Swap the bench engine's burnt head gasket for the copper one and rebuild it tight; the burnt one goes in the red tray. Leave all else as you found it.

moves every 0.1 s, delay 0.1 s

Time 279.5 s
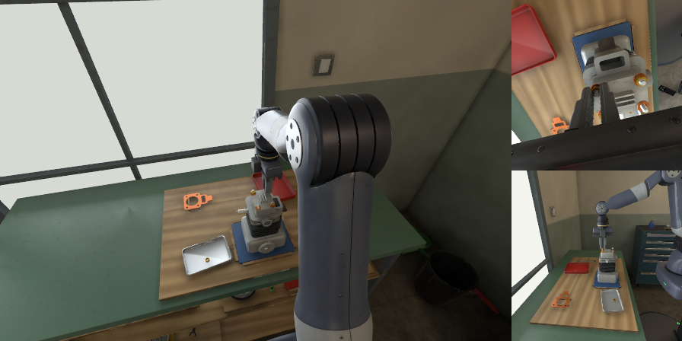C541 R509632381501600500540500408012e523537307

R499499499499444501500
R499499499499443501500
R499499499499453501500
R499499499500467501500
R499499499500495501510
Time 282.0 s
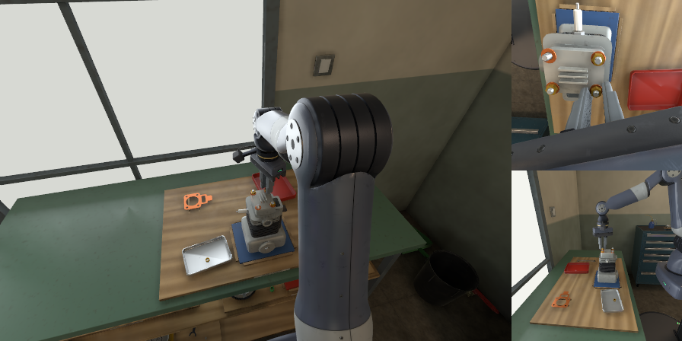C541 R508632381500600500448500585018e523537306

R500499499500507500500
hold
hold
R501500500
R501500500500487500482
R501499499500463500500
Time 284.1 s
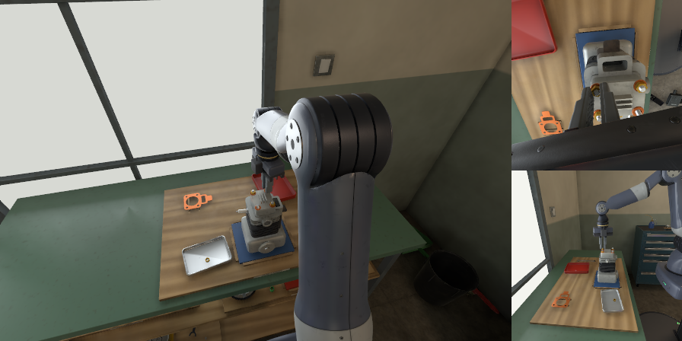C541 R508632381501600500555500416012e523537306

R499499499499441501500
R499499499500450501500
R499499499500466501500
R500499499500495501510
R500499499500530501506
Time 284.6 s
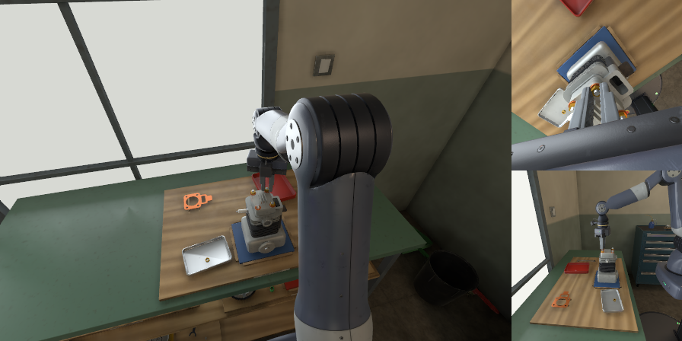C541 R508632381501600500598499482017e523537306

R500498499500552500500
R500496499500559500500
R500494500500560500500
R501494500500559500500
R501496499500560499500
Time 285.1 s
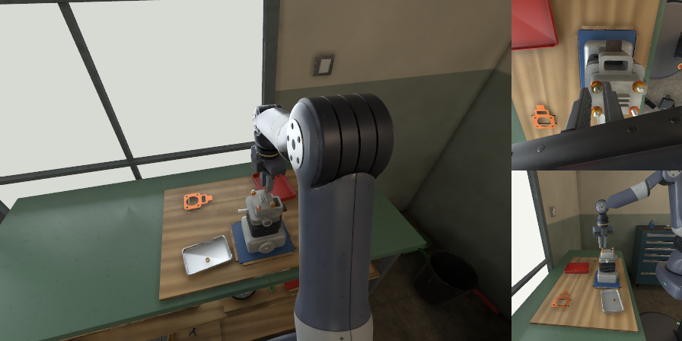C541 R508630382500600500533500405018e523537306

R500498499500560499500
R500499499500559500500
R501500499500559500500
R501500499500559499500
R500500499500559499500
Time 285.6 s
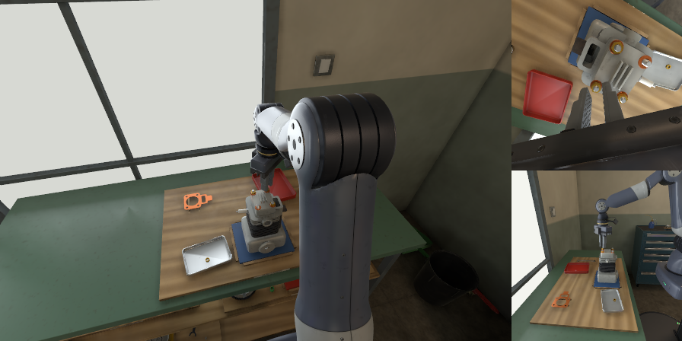C541 R508629381500600500437500422018e523536306

R500500500500559500500
R501502500501559500500
R501504499501558499500
R500505499500559500500
R500504500500560500500
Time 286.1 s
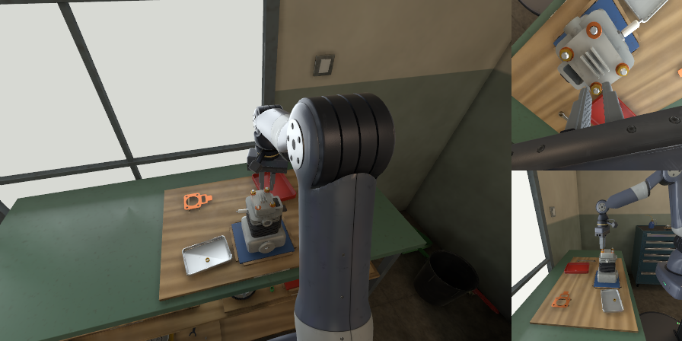C541 R508631381500600500403500523018e523537306

R501502500500559500500
R501500499500549500500
R501499499500535500500
R500499499500506500482
R500499499500470500500
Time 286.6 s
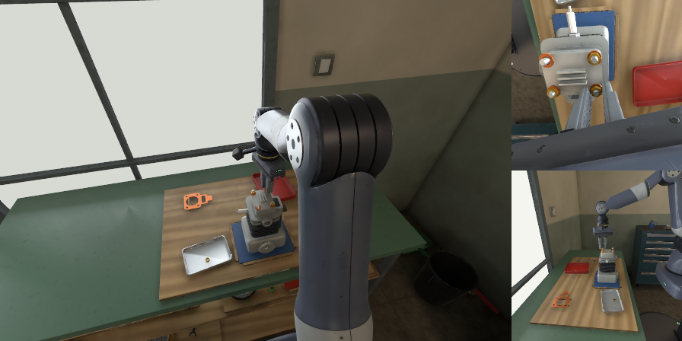C541 R508632382500600500453500588018e523537306

R501499499500448500500
R500499500500441501500
R500499500500441501500
R500499500500441501500
R500499500500442501500
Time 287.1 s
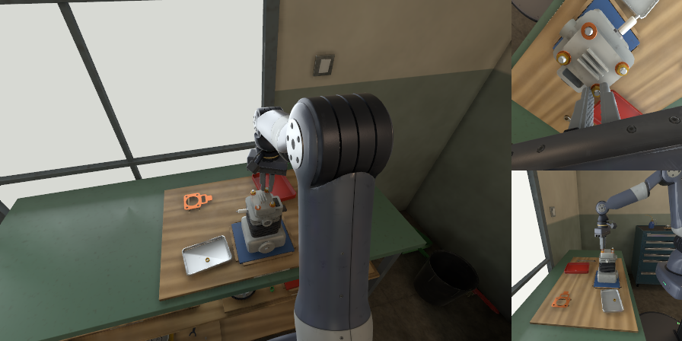C541 R508632381500600500400500510012e523537306

R499499500500440501500
R499499500500440501500
R499499500500441501500
R499499500500442501500
R499499500500441501500
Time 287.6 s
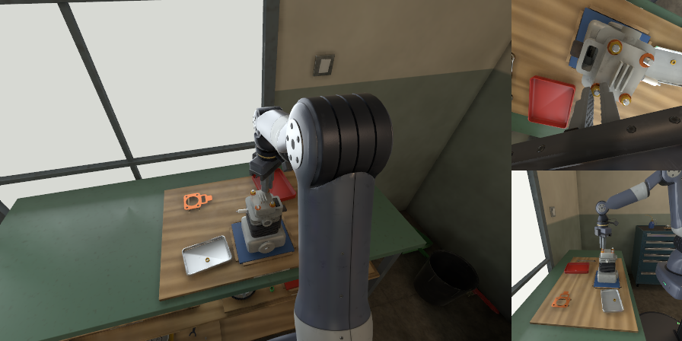C541 R508632381500600500459500409012e523537306

R499499500500441501500
R499499499499440501500
R499499499499441501500
R499499499499441501500
R499499499500441501500
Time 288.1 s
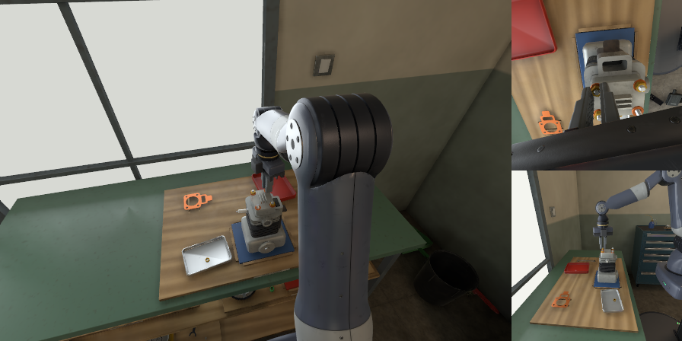C541 R508632381501600500564499423012e523537306

R499499499500441501500
R499499499500450501500
R499499499500467501500
R499499499499481501500
hold
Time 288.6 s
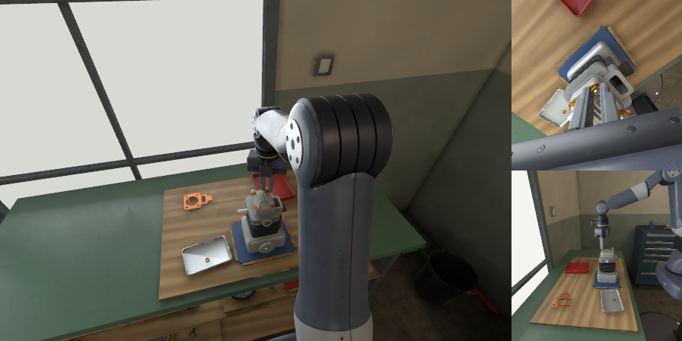C541 R508632381501600500599499490012e523537306

hold
hold
R500499499500525500510
R500499499500550500506
R499497499501560500500
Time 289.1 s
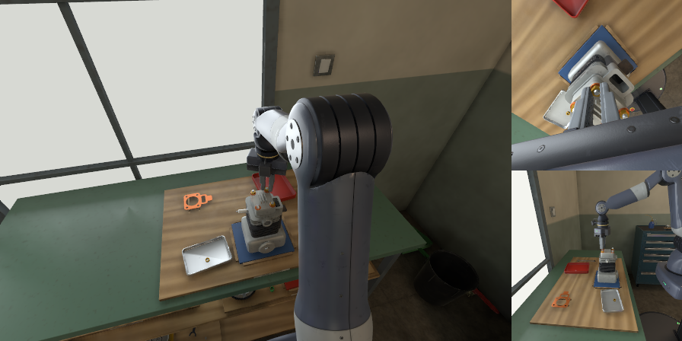C541 R508632381501600500594499467017e523537306

R500495499501560500500
R501494499500559500500
R501495500500559500500
R500497500500558500500
R500498499500558500500
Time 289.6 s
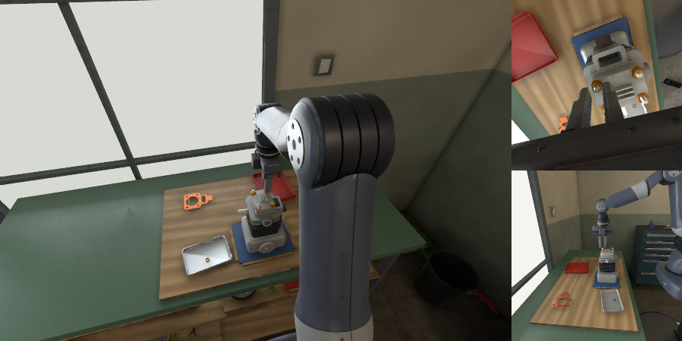C541 R508629382500600500498500400018e523536306

R501499499500558499500
R501500499500560499500
R500500499500559500500
R501500499500558500500
R501501499500558500500
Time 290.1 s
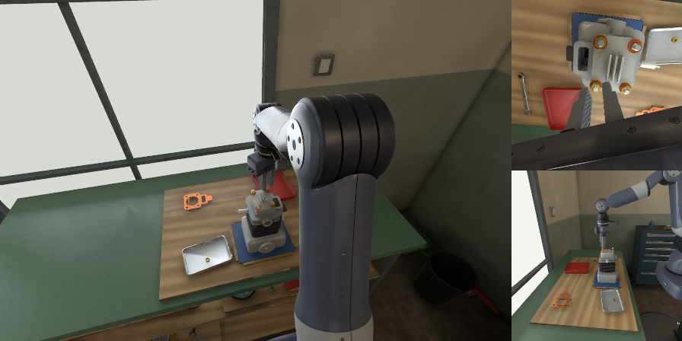C541 R508629381500600500415500447018e523536305

R501503499500560500500
R500505500500559499500
R500505500500558499500
R500503500501558500500
R501501499501556500500
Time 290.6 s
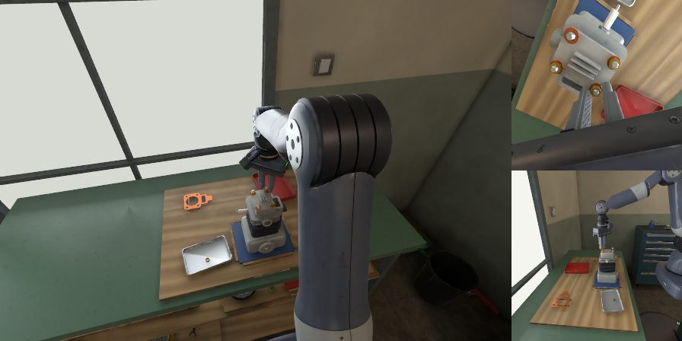C541 R508632381500600500416500554018e523537306

R501499499500542500500
R501499499500522500482
R501499499500487500500
R500499499500457500500
R500499500500444500500
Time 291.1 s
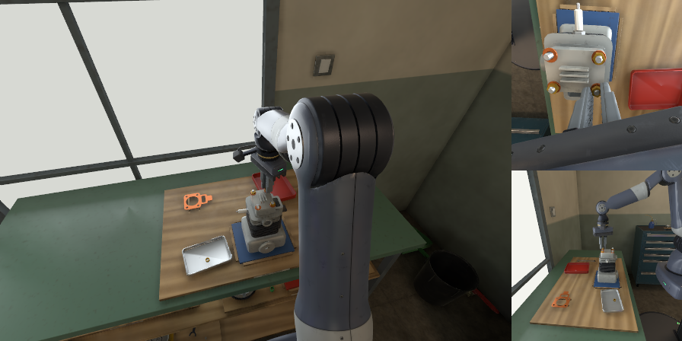C541 R508632381500600500428500570013e523537306

R500499500500441501500
R500499500500440501500
R500499500500441501500
R500499500500442501500
R499499500500441500500
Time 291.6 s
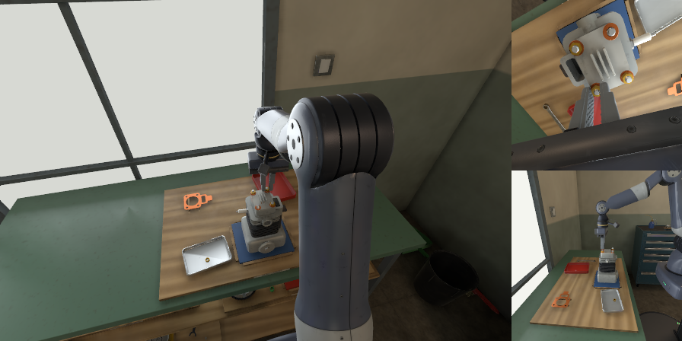C541 R508632381500600500403500476012e523537306

R499499500500442500500
R500499499500440501500
R500499499500440501500
R500499499499440501500
R500499499499441501500
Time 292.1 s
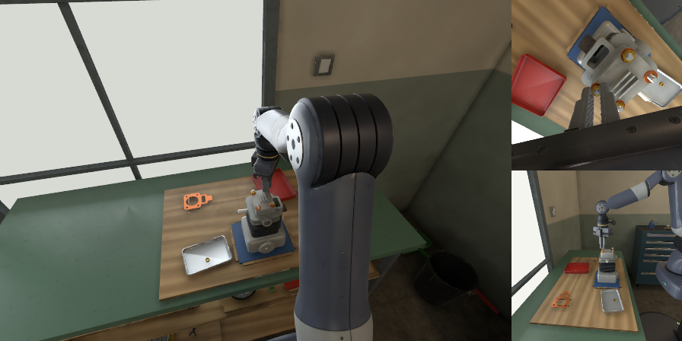C541 R508631381500600500480500402012e523537306

R500499499500441501500
R500499499500441501500
R500499499500441500500
R500499499500441500500
R500499500499444501500
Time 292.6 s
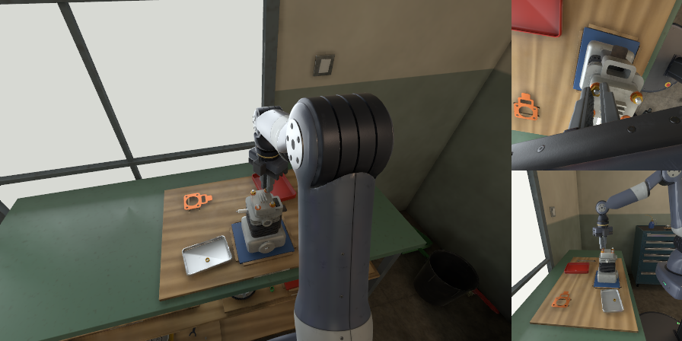C541 R508631381501600500586500448012e523537306

R500499500499458501500
R500499500500477500510
R500499500501512500506
R500499499501543500500
R501497499500557500500
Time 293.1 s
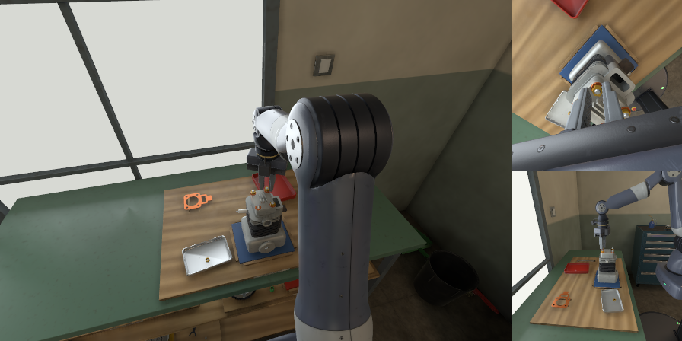C541 R508631382501600500594500466018e523537306

R500495499500559500500
R500494500500560500500
R501495499500559500500
R501497499500559499500
R500499499500559499500
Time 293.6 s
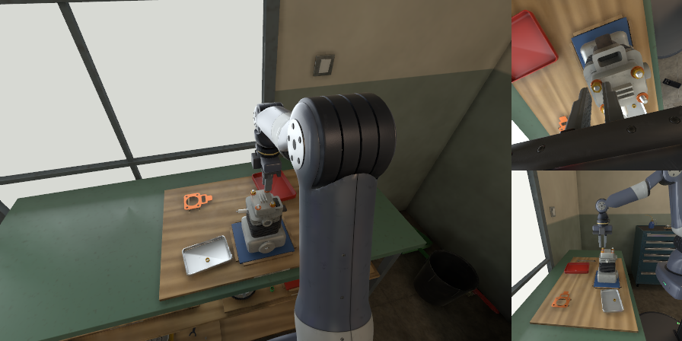C541 R508629381500600500510500400018e523536306

R500500499500558500500
R501500499500559500500
R501499500500559499500
R501499500500560499500
R500501499501558500500
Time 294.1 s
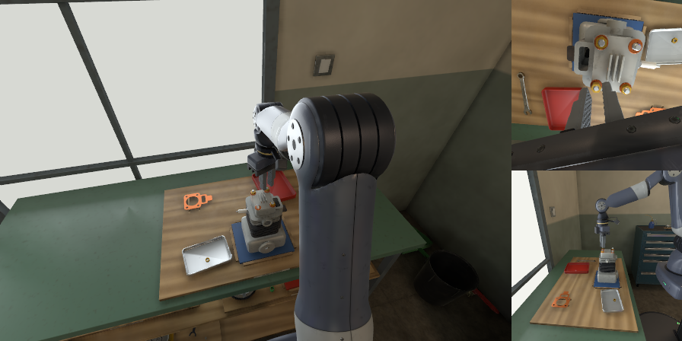C541 R508629382500600500409500458018e523536306

R500503499501558500500
R501505499500559500500
R501505500500560500500
R501503500500559500500
R500501499500556500500
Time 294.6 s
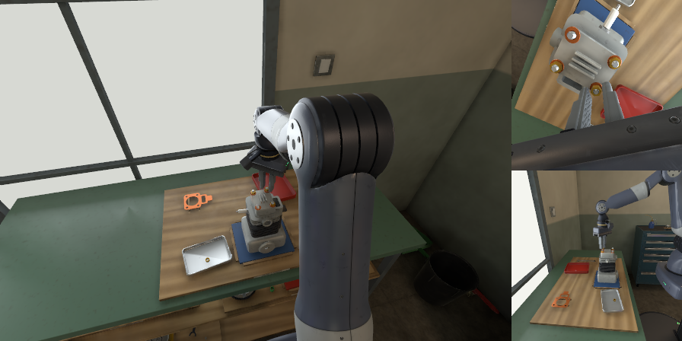C541 R508631382500600500422500563018e523537306

R500500499500542499500
R500499499500527499500
R501499499500513500500
hold
hold
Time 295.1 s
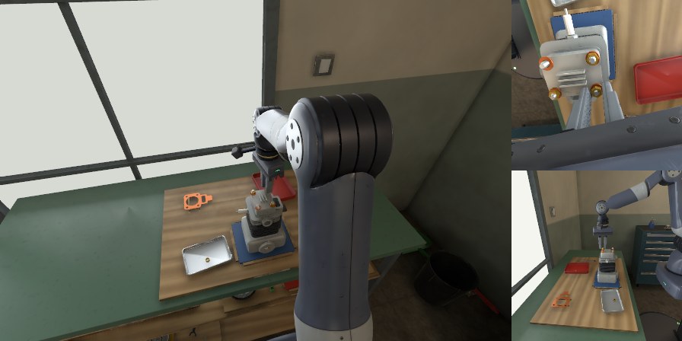C541 R508631381500600500458500591018e523537306

hold
R500500500500475500482
R500500500500450501500
R501499499500443501500
R500499500501442501500
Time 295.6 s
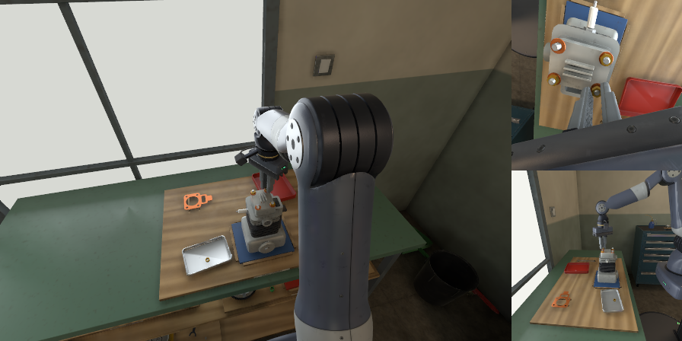C541 R508631381500600500420500561014e523537306

R500499500500441501500
R500499500500440500500
R500499500500442500500
R499499500500441501500
R499499500500440501500
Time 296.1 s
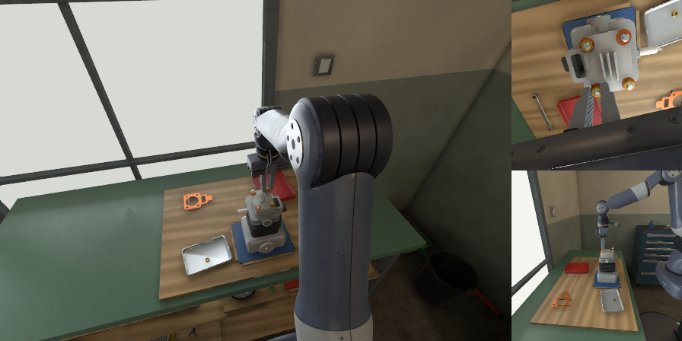C541 R508631381500600500410500455013e523537306

R500499499500440501500
R500499499500440501500
R500499499500440501500
R500499499499442500500
R500499499499442500500
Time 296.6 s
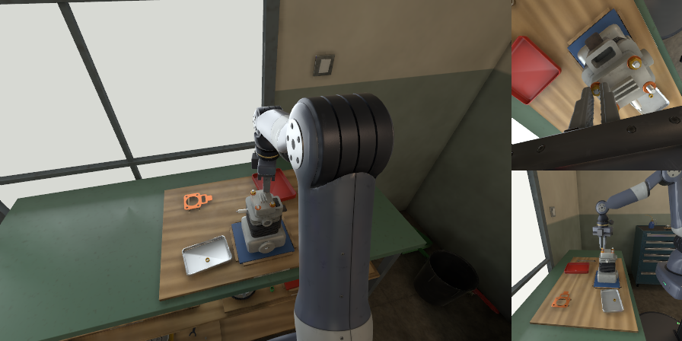C541 R508631381500600500501500400012e523537306

R500499499500440501500
R500499500500441501500
R500499500500441501500
R500499500500444501500
R500499500500458501500
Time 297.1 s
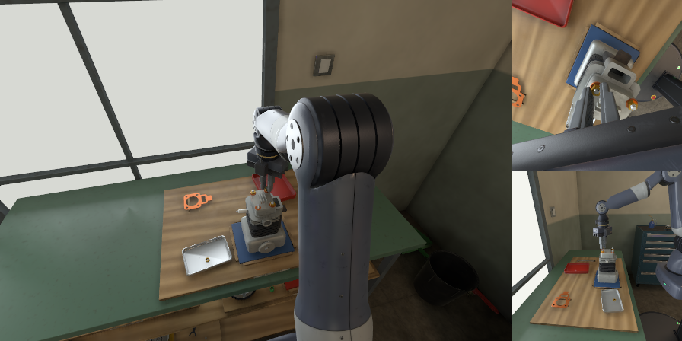C541 R508631381500600500590500457012e523537306

R500499500500477500510
R500499500500512500506
R500499500500543500500
R501497500500558500500
R501495499501559500500
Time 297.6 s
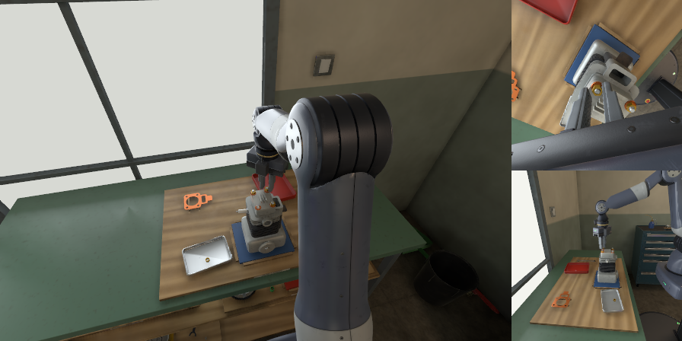C541 R508631382500600499578499438018e523537306

R501494499501560500500
R500495499500560500500
R500497499500559500500
R501499499500559499500
R501499499500559499500
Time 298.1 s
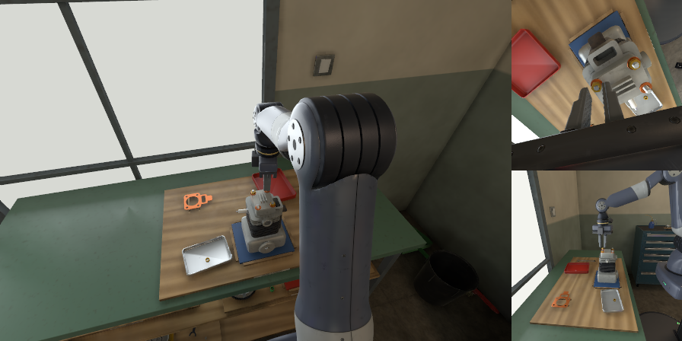C541 R508629381500600500476500403018e523536305

R500499499500558500500
R500499499500558500500
R501500500500559500500
R501502500500560500500
R501503499500559500500
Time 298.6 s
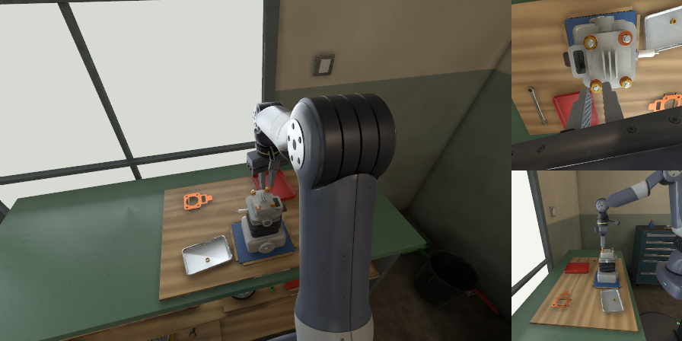C541 R508629382500600500405500468018e523536305

R500505499500559499500
R500505499500559499500
R500503499501560500500
R501501500501557500500
R501499500500542500500
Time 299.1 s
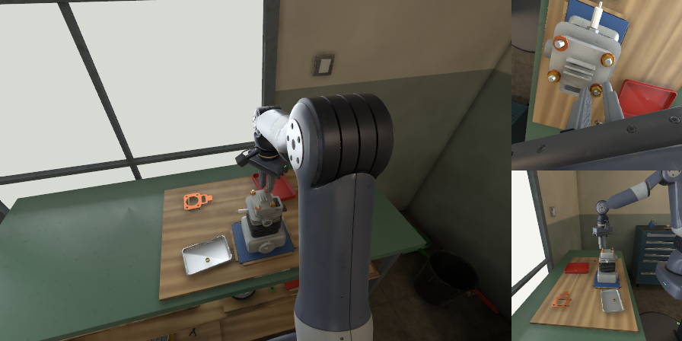C541 R508631381500600500429499571018e523537306

R501499499500523500482
R501499499500488500500
R500500499500457500500
R500500500500443500500
R500500500500440501500
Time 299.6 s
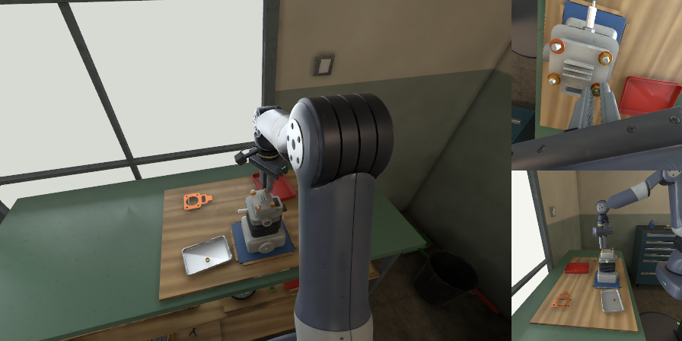C541 R508631381500600500421500562012e523537306

R500500500500440501500
R500500500500441500500
R500500500500441501500
R499500500500440501500
R499500500500440500500
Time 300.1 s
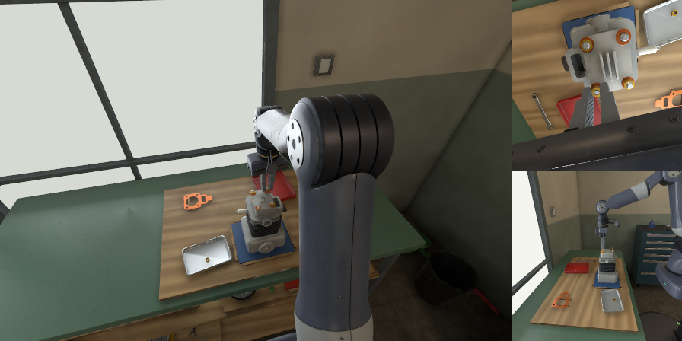C541 R509631381500600500410500456012e523537306

R499500500500440500500
R499500500500442501500
R499500500500441501500
R499499500500440501500
R499500499499441501500
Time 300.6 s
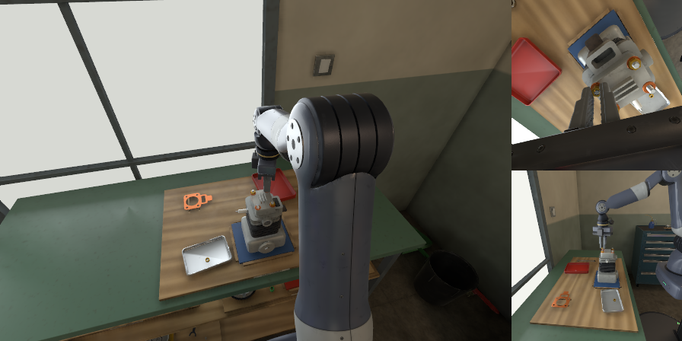C541 R509631381500600500513500401012e523537306

R499500499500441501500
R499500499500441501500
R499500499499440501500
R499500499499443501500
R499500499500457501500
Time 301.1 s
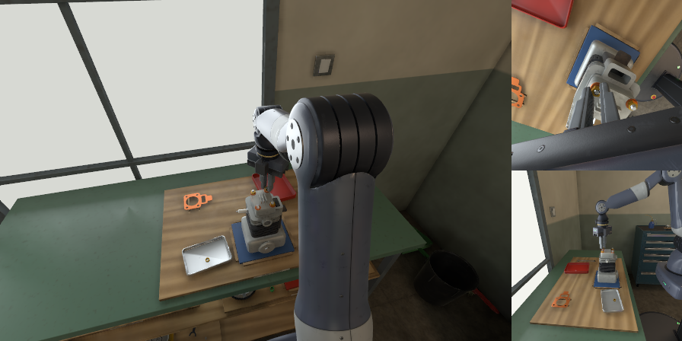C541 R508631382501600500591499458012e523537306

R499500499500474501500
R499500499500488500500
R500500499500496500500
hold
hold
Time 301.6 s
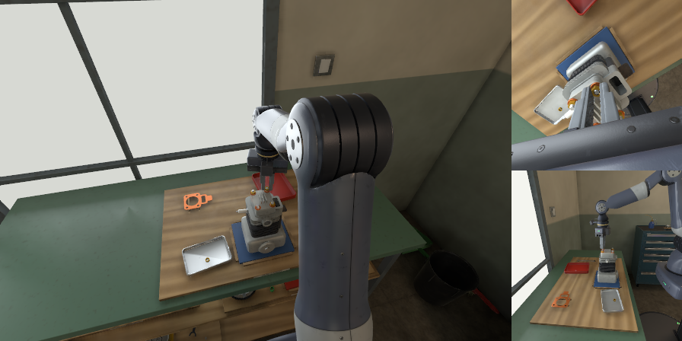C541 R508631382501600500600499492012e523537306

R500500499500525500510
R499500499500550500506
R499500499500560500500
R501499499501557500500
R501499499501542500500
